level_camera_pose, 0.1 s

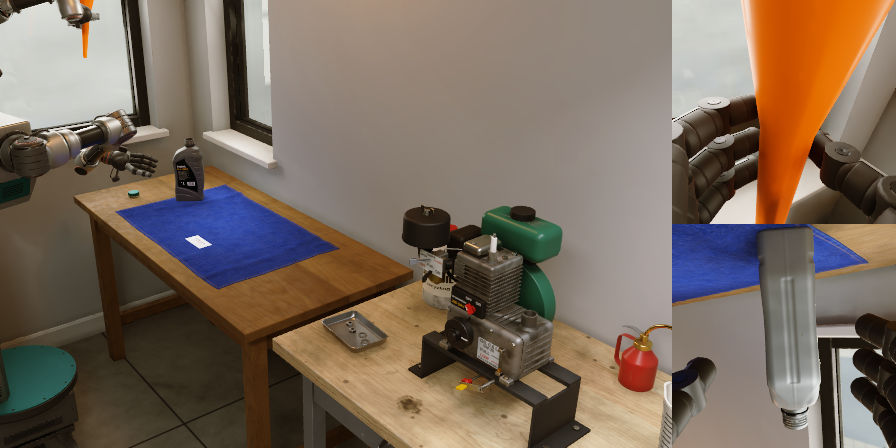R -724 933 2694, 94 34 5, -5 0 100, 89, tips 0 -54 145, 23 52 147, 0 52 147, -23 52 147. L -944 378 2826, -11 27 95, 99 0 12, 25, tips 0 22 144, 23 -22 146, 0 -20 146, -23 -21 146. Base. Camera 1060, 0 40 92, 100 0 0
R319733923594534505495500600089t500500500i500500500m500500500r500500500 L264595957489527595599500512025t500500500i500500500m500500500r500500500 B500500500

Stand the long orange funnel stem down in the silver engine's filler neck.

R326734925594535504495500600089i500500499m500500499r500500499 L264595957489527595599500512010t500478492i500515495m500513496r500513496
